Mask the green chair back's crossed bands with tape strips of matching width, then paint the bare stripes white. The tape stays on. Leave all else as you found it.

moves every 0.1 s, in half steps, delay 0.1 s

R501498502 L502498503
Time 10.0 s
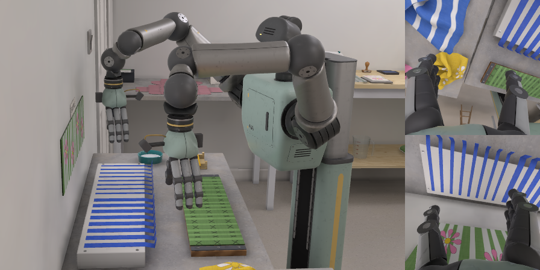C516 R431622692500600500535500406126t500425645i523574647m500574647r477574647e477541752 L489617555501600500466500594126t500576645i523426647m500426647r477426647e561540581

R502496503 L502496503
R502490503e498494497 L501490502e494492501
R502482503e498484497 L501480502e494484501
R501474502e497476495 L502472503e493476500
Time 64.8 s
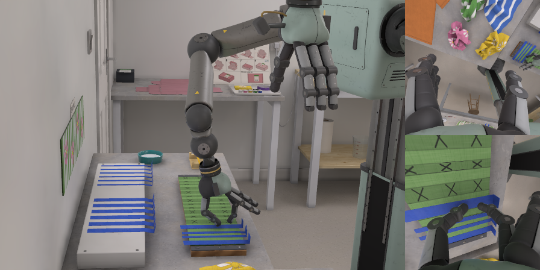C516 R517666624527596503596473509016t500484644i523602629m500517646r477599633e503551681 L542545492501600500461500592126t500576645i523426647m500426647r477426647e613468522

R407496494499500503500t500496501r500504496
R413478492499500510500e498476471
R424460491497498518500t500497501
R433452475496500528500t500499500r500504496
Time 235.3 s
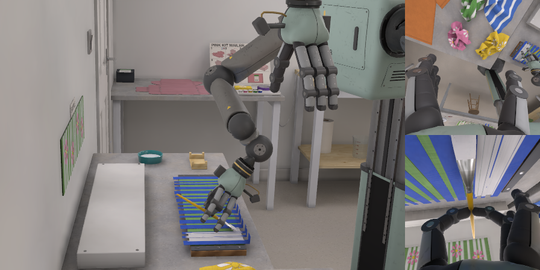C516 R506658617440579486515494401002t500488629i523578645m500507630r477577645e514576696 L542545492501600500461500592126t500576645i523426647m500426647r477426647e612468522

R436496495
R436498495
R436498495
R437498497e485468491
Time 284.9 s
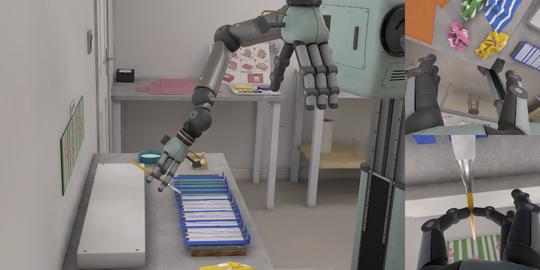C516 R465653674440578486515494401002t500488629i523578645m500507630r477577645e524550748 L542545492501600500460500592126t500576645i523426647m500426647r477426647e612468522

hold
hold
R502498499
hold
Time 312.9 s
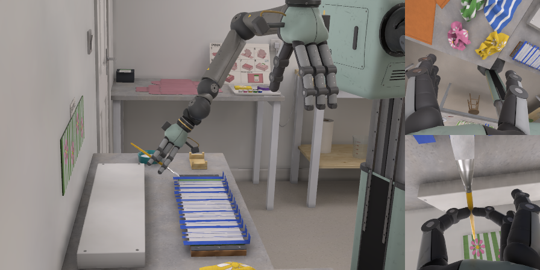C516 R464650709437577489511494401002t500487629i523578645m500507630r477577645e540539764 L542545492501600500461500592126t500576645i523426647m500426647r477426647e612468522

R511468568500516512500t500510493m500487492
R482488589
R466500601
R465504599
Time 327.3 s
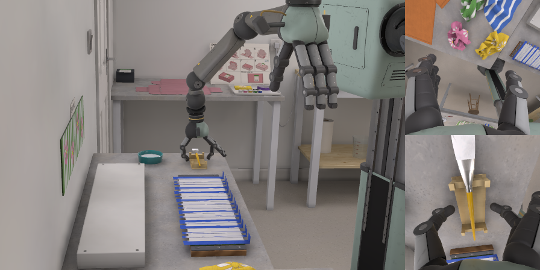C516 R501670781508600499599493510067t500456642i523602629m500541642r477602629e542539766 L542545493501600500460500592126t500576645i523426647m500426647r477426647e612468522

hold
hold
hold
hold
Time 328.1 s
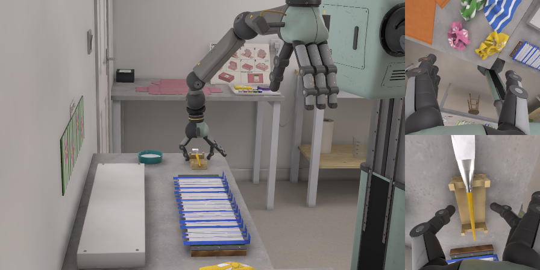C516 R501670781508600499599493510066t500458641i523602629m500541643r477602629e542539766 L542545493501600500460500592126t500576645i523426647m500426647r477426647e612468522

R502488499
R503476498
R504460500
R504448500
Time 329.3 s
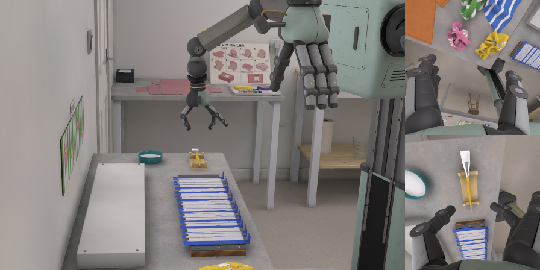C516 R501638781507600500599493510066t500458641i523602629m500541643r477603629e555522773 L542545493501600500460500592126t500576645i523426647m500426647r477426647e612468522

hold
hold
hold
hold
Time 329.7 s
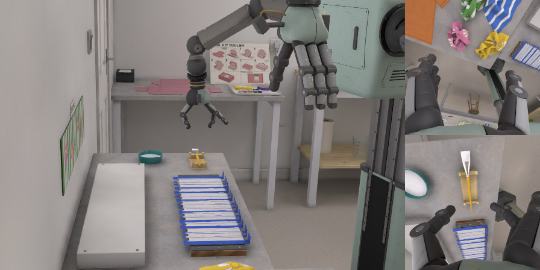C516 R501638781508600499599492510066t500458641i523602629m500541643r477603629e556522773 L542545493501600500461500592126t500576645i523426647m500426647r477426647e612468522

hold
hold
hold
hold
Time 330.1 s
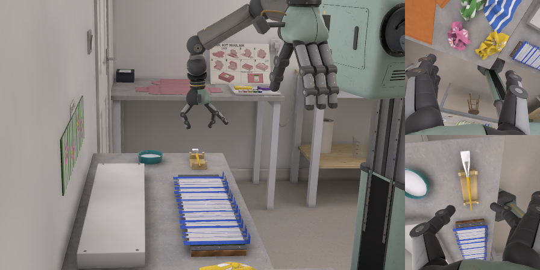C516 R501638781508600499599493510066t500458641i523602629m500541643r477603629e556522773 L542545493501600500460500592126t500576645i523426647m500426647r477426647e612468522

hold
hold
hold
hold
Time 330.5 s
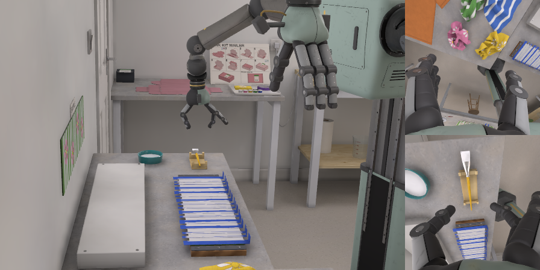C516 R501638781508600499599492510066t500458641i523602629m500541643r477603629e556522773 L542545493501600500460500592126t500576645i523426647m500426647r477426647e612468522

hold
hold
hold
hold
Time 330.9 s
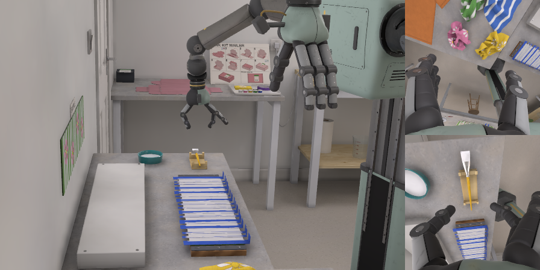C516 R501638781508600499599492510066t500458641i523602629m500541643r477603629e556522773 L542545493501600500460500592126t500576645i523426647m500426647r477426647e612468522

done
